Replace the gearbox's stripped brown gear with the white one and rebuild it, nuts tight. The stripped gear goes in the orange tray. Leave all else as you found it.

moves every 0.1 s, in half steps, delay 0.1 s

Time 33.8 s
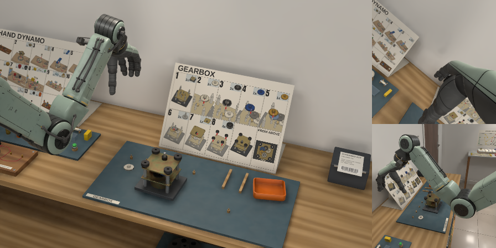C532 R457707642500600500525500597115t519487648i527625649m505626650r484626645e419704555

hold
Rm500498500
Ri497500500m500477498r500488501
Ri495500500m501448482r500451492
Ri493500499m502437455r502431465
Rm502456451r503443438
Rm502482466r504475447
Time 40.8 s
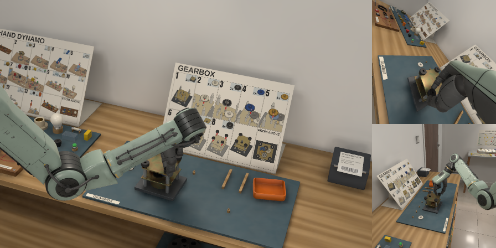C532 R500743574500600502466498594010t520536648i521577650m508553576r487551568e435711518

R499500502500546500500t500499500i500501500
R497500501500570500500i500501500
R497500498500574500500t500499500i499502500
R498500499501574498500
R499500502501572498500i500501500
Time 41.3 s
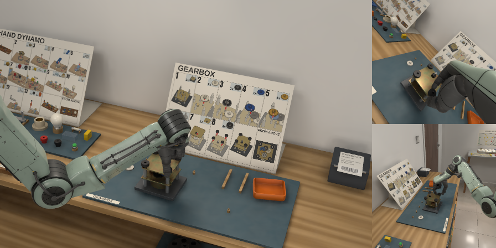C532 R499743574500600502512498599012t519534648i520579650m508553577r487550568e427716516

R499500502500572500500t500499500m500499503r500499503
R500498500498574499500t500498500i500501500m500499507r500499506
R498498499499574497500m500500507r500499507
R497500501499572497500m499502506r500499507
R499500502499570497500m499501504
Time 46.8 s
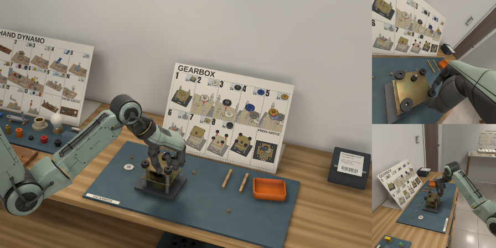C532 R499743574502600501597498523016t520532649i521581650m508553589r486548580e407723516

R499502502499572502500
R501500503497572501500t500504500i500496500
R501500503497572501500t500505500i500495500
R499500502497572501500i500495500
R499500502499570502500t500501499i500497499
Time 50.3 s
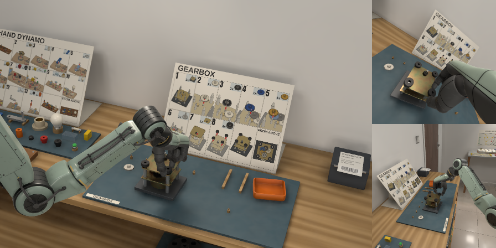C532 R500743574501600501559499581013t519534648i521579650m509554576r486552568e415721514

R499500502498570499500i499501500m500499506r500498505
R499500502500570500500m500500502
R499500502500570500500m500500502r500500502
R499500502498570499500m499499504r500499503
R499500502498572499500r500499504
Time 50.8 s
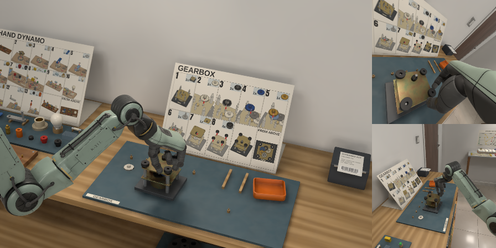C532 R499743574501600501597499526015t519532648i520581650m509553583r486550574e407723516

R499502502498572499500t501499500m500499504r500499504
R501500503498572499500t500502500i500497500m500501504r500500504
R501500503497572501500t500503500i500496500r500500502
R499500502499572502500i500495500
R499500502499572502500t500503500i500496500m500500501
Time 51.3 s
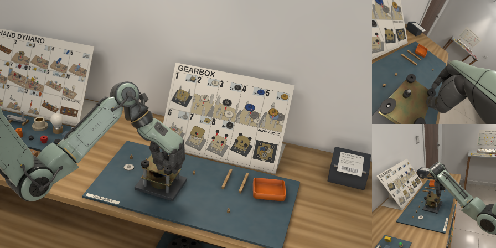C532 R499743574502600500591498458012t519534648i520578650m508552589r486548580e411720526

R499500502t500499501i500499500
R499500502497480501500t501504499i501494498m500500499r500500499
R498500499499438502500t501510497i502488496m500500496r500500496
R497498498499426502500t501513496i502485495
R497498498500426500500m500500496r500500496
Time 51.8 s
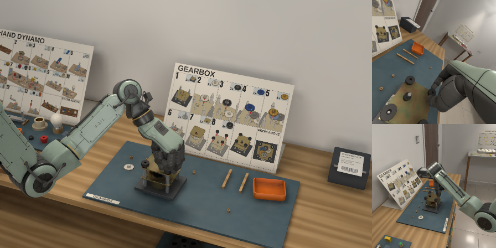C532 R499743574501600499592498462008t520537648i521577650m508552587r486549577e412719529

R498500499500426500500i502485496m500500496r500500497
R498498499502426501500m500500496r500500497
R498498499503426499500m500500496r500501497
R498498499503428499500m500500496r500501497
R498498499500430500500
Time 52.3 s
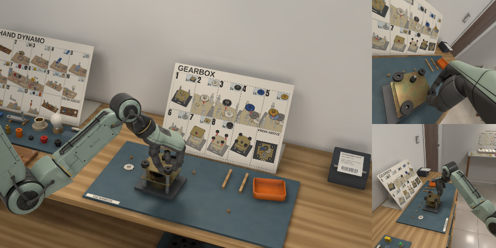C532 R499743574502600500595498530008t520537648i521576650m508553580r486549572e407723517

R498500499500428500500m500500497r500501497
R498500499502426501500
R501498498502426501500m500501498r500501498
R501498498502426501500
R500500500502428501500
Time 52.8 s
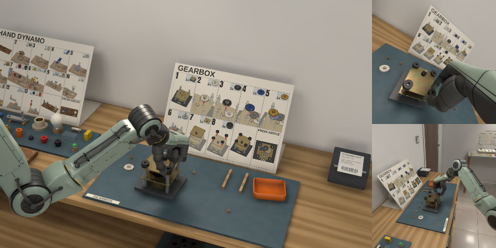C532 R500743574502600501555498584008t520537648i521576650m508553576r486551568e413722514

R500500500499428502500
R501498498499426502500
R501498498501426503500
R500500500501428503500t500507499i501492498
R500498500500428500500t500501500i500499500
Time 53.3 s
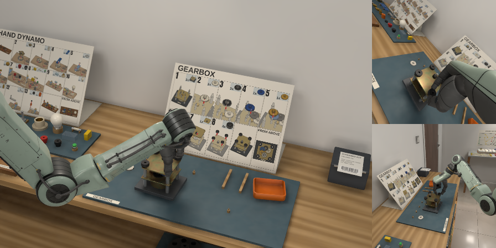C532 R500743574500600502488498599009t520537648i521576650m508554576r486551568e430715516

R500498500500442500500t500499500i500501500
R500500500499472502500
Ri500501500
R500498500500500500500t500499500
Rt500498500i500502500
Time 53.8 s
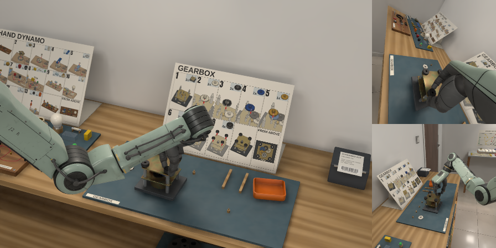C532 R500743574499600501455498590012t520535648i520578650m508554576r486551568e440708520

R500500500
R500502500500514500500t500499500m500500501r500500501
R500502500500544500500t500499500m500499506r500498505
R498500499500566500500i500501500m500500507r500499506
R497498498500572500500t500499501m500500504r500499507
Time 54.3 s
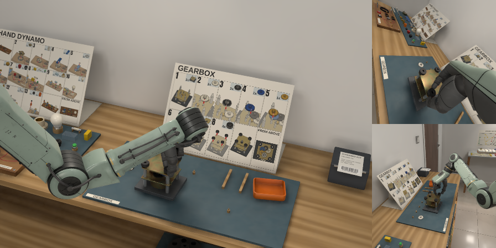C532 R500743574499600501476498597014t520533648i521580650m508553580r486549571e437710519

R498498499501572498500t500499501m500498505r500499506
R497500501501572498500m500498505r500499505
R497500501500572500500
R499500502498572499500m500500503
R499500502499572497500m499501502
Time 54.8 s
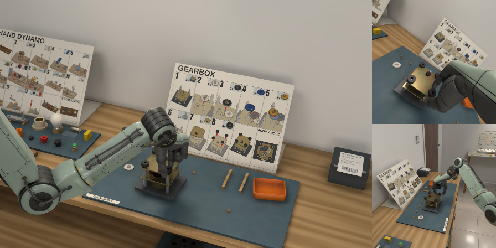C532 R499743574500600502545499590015t519532649i521581650m508551587r486548579e419720514

R497500501499572497500
R497500501498570499500m500501501
R499500502500570500500m500501501
R502500501500570500500
R499502502498570499500
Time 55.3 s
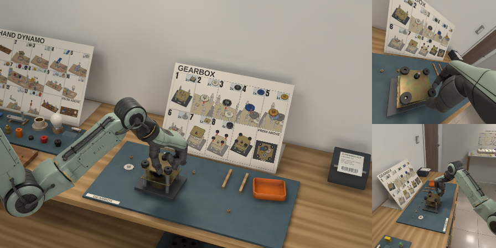C532 R499742574501600501591499541016t519532649i521581650m508552589r486548579e408723515

R499500502498572499500
R499500502498572499500
R501502503497572501500t500504500i500497500
R501502503497572501500t500506500i500495500
R500500504497572501500i500495500
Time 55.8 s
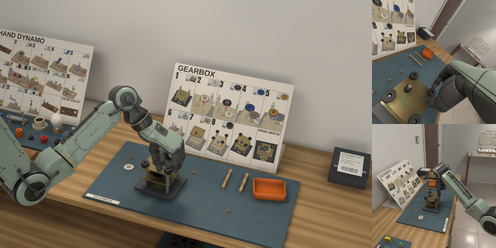C532 R499743574502600500596498473013t520534649i521580650m508552589r486548579e409721523

R498500503499572502500t500504499i500495499
R499498502499548502500t501509497i501490497m500500497r500500497
R500498500497492501500t502514496i502485496m500500496r500500496
R498498499499446502500t502514496i502485496m500500496
R497498498500428500500t502515496i502485496m500500496r500500497
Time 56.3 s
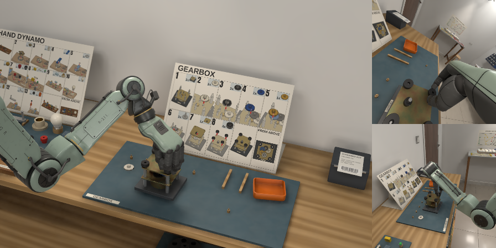C532 R499743574501600499585498447008t519537648i521577650m508553586r486548576e414717532

R498500499500426500500m500500496r500500497
R500498500500426500500t500514496i503484495m500500496r500501497
R500500500500428500500t500513496i503485495m500500496r500501497
R498500499503428499500
R498498499503428499500i502485496m500500497r500501497
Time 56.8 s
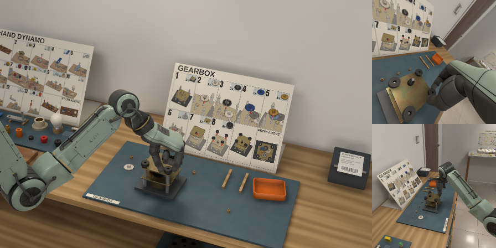C532 R499743574502600499599499514008t520538648i521577650m508553580r486549571e407722520

R500498500502430501500t501514496m500500497r500501497
R500500500502430501500
R500500500500430500500i502484495m500501498r500501498
R500500500500428500500
R500500500502428501500t500513497i502485496r500501499
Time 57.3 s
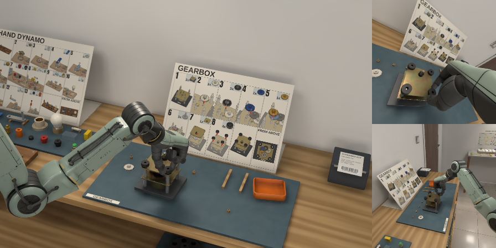C532 R499743574502600500568499573008t520538648i521577650m508554576r486551568e410723514

R500500500502428501500
R500500500499428502500
R500500500499428502500t501512496i502487496
R502500501502428501500t501509497i502490497
R502500501502428501500t501506498i501494498
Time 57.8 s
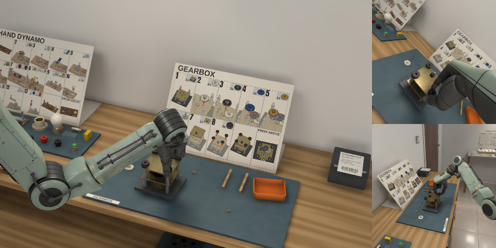C532 R500743574501600502505498600009t519537649i521577650m508554576r486552567e425717515

R500500500499428502500t500502500i500499500
R500498500499446502500t499500500i500501500
R500498500500502500500
R498500499500552500500t499500500i500501500
R497500498500572500500t500499500
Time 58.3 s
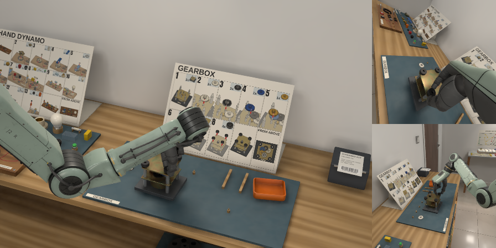C532 R500743574499600502473498596011t519536649i521578650m508554576r486552567e437710519

R497498501500574500500t501496500i499504500
R499500502501574498500i499505500
R500502500499572497500t500496500i499503500m500499502r500499502
R498500499498572499500t500498500i500499500m500499507r500498506
R497498501500572500500m500498509r500497508
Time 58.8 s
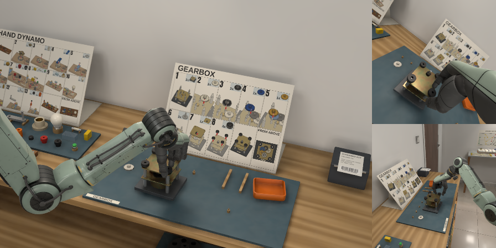C532 R500743574500600501542499591018t519531649i520583650m508553577r486551568e420720514

R499500502501572498500m500498506r500498508
R499500502499572497500t500501500m500500506r500499506
R499500502498570499500m500502504r500500504
R499500502498568499500m500501504
R499500502498570499500
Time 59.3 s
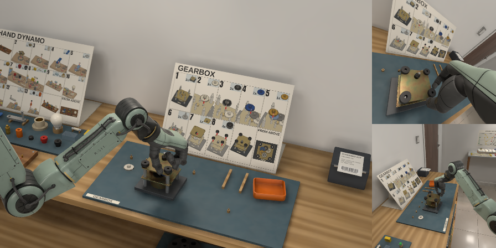C532 R499742574501600501590499543016t519532649i520582650m508552588r486548579e408723515

R499500502498572499500
R499500502498572499500
R499500502498572499500t500502500i500497500
R501500503498572499500t500505500i501494500
R501500503497572501500t500505500i501494500
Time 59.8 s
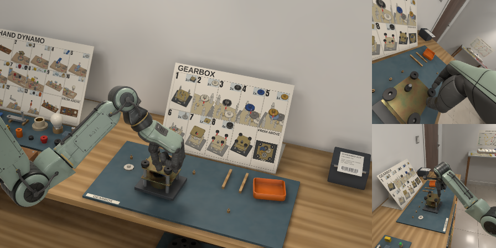C532 R499742574502600500597498476014t519533649i520580650m508552589r486548579e409721523

R499500502499572502500t500503499i500496499
R499500502499558502500t501506498i501492497m500500498r500500498
R499500502497504501500t502512497i502487496m500500496r500500496
R498498499497452501500t502513497i502486496
R497498498500430500500t502513497i502485496m500500496r500500496
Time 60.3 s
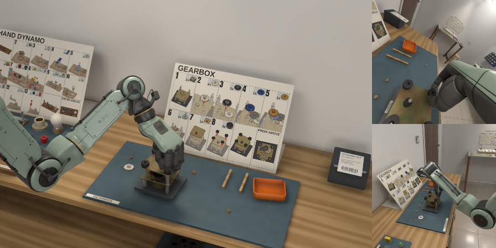C532 R499743574502600499583498445008t519537648i521577650m508552586r486548576e415717532

R498498499502426501500t501513496m500500496r500500497
R500498500500428500500t500512496m500500496r500501497
R500500500500428500500m500500496r500501497
R498500499502426501500
R498500499503428499500m500500496r500501497
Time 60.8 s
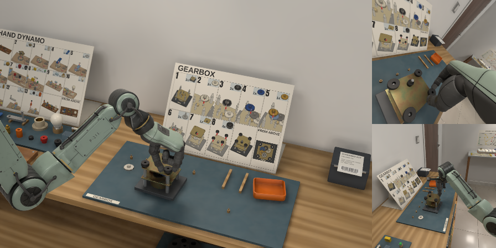C532 R499743574501600499599499511008t520538648i521577650m508552580r486549571e408722520

R500500500503430499500
R500498500500430500500
R500500500500430500500t500512497m500502498r500501498
R500500500502428501500
R501498498502428501500
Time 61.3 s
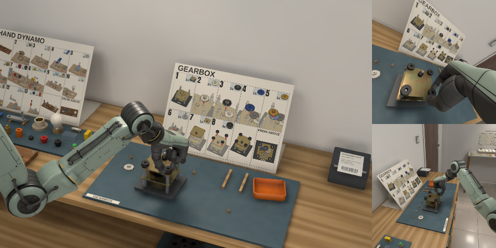C532 R500743574502600501570498572008t520537648i521576650m509554576r486551568e410723514

R501500498500428500500
R500500500499428502500
R500500500499428502500
R500500500501428503500
R500500500501428503500t500510497i502489497
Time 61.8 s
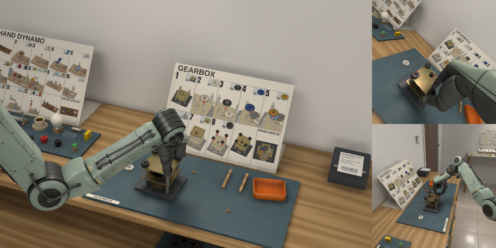C532 R500743574501600502507498600009t519537648i521576650m509554576r486551567e425717515

R500500500500428500500t500503499i500496499
R500498500500432500500t500499500i500501500
R500498500499460502500
R500500500499488502500t500499500i500501500
R500500500500498500500
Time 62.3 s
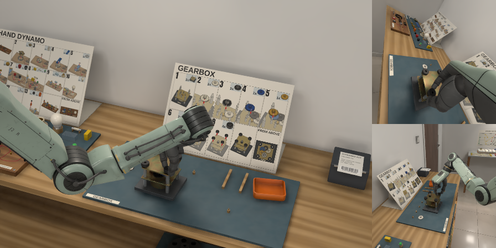C532 R500743574499600502456498590012t520535648i520578650m509554576r486551567e440708520

Rt500497500i500502500
Ri500502500
R500500500500506500500
R498500499498532499500m500499506r500498505
R498500499498560499500t500499500m500498509r500497507
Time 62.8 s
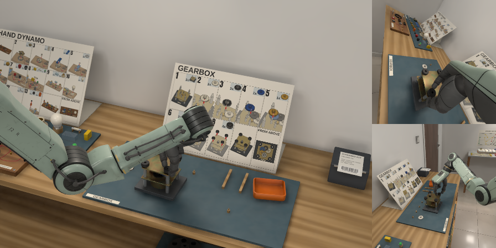C532 R500743574499600502460498592016t519532648i520580650m509554576r486551568e440708520

R496498500500570500500m500498509r500498509
R497498501501572498500m499500506r500500507
R500500500501572498500m499499504
R500502500501572498500m500500503r500500502
R497500501501572498500m500501503r500500501
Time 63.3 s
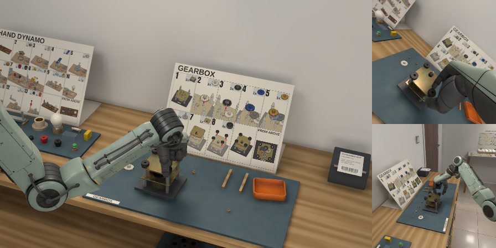C532 R500742574500600501526499596015t519532648i521581650m508551587r486549579e424718515

R497500501500572500500m500501502
R497500501498572499500r500500501
R499500502499570497500
R499500502499570497500
R499500502498570499500
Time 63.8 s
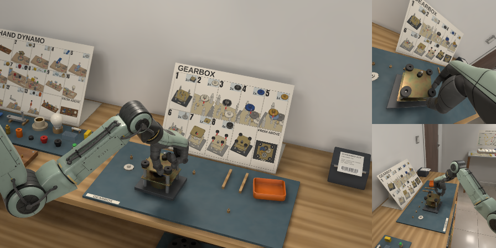C532 R499742574501600501582498557016t519532648i521581650m508552590r486549580e410723514

R499500502498570499500
R499500502498570499500
R499502502500572500500
R501502503500572500500i500498500
R501500503497572501500t500504501i500494500
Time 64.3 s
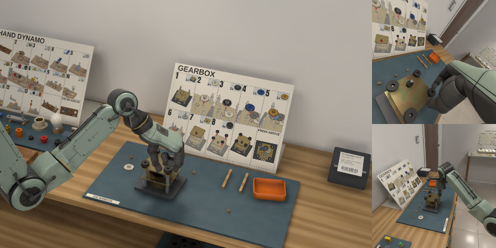C532 R499742574502600501600498492015t519532648i521581650m508552590r486549580e407722520

R499500502497572501500
R499500502497572501500t500505500i500499500
R499500502499566502500t501502499i501496499
R499500502499516502500t500502499i500497499
R499500502497458501500
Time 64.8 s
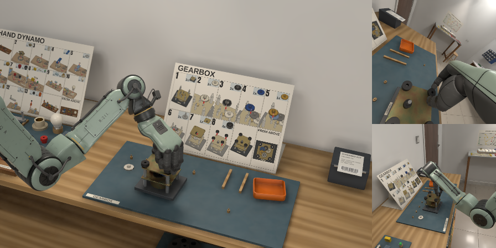C532 R499742574502600500577498436010t519536649i521578651m508552590r486549580e415717533

R497500498499432502500t500507499i501491498m500500498r500500498
R498498496499428502500t501513497i502486496m500499496r500500496
R500500500500426500500t501515496i503483495
R499500502500426500500i503483495m500500496r500500496
R498500499502426501500m500500496r500500497
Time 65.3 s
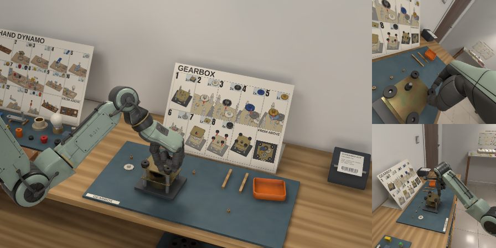C532 R499743574502600499600498494007t520538648i521577650m508552586r486549576e409721523

R498500499503428499500m500500496r500500497
R499498502503428499500m500500496r500501497
R499500502502430501500
R500500500502430501500m500500496r500501497
R500500500500428500500
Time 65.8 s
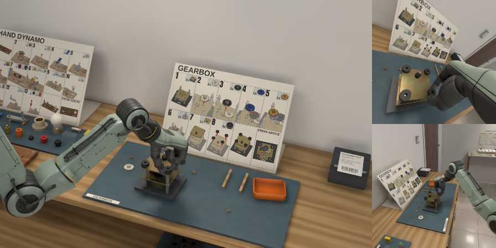C532 R499742574502600500585499553007t519538648i521577650m508552580r486549572e408723515

R500500500500428500500t502513496i502484495m500501497r500501497
R500500500502428501500
R500500500501428503500
R500500500499428502500
R500500500500428500500
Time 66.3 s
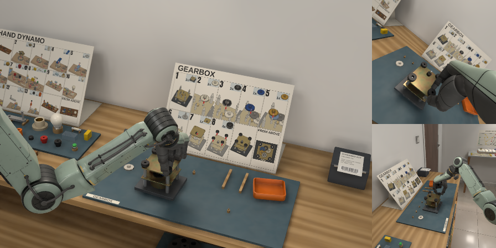C532 R500742574501600501524499597008t519537648i521576650m508553576r486551568e421719515

R499498502500428500500t501512497i502486496m500501499r500501499
R499500502499428502500t501505499i501494499r500501500
R500500500499432502500t500501500i500501500m500499500r500499500
R498498499499478502500t500499500m500499501r500499501
R498500499500538500500i500501500
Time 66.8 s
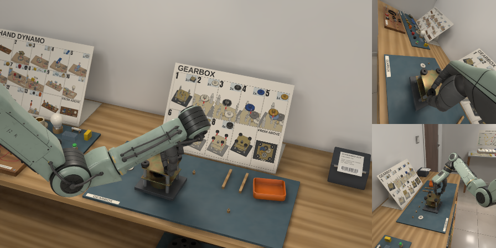C532 R500742574500600501462499592010t519536649i520578650m508553576r486551568e438709520

R498500499500568500500t500499500
R497498498500574500500t500498500i499502500
R498500499501572498500t500497500i499503500
R499500502501572498500i500503499
R499500502501572498500i500501500m500500501r500500501
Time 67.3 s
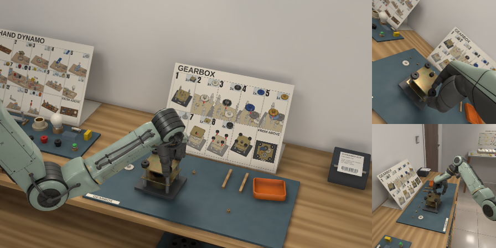C532 R499742574500600501523499597015t519533649i520581650m508553577r486550568e425717515

R500500500501574498500t501499500m500499506r500499505
R497500501499572497500i500499500m500499508r500499506
R497498501498572499500m500498505r500499507
R499498502498572499500m500501506r500499506
R501500503499568497500
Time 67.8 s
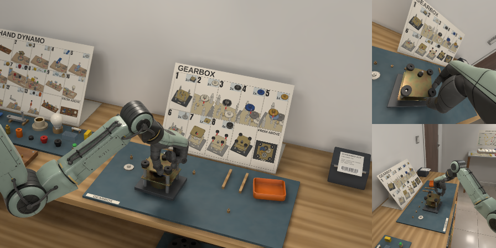C532 R499742574501600501581499559015t519532649i520581650m508551584r486549576e410723514

R502500501499568497500m499502504r500500503
R500500500498572499500m499500503
R499500502498572499500m500500502r500500501
R498500503498572499500
R501500503500572500500t500504500i500496500
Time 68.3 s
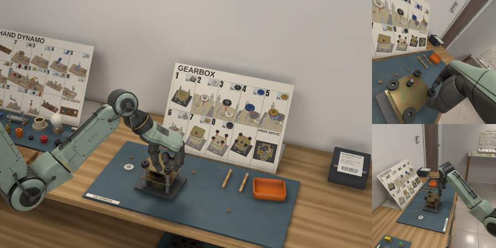C532 R499742574502600500600498495016t519532649i520581650m508552589r486549580e407722520

R501500503499572502500t500505500i500495500
R499500502497572501500i500495500
R499500502497570501500i500498499
R499500502499528502500t501507498i501492498m500500497r500500497
R500500500499468502500t502512496i502487496m500499496r500500496
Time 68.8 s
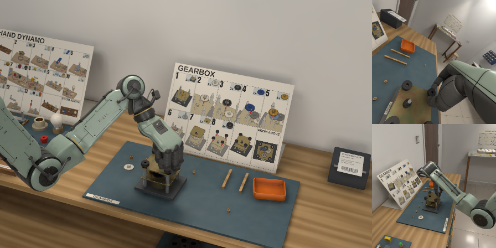C532 R499742574502600499577498436010t519536649i520578650m508553590r486549580e415717533

R499500497499436502500t501513496i502485496m500500496
R498498499500428500500t501514496i502485496m500500496r500500497
R498498499500426500500m500500496r500500497
R498500499500426500500m500500496r500500497
R498500499500428500500m500500496r500501497
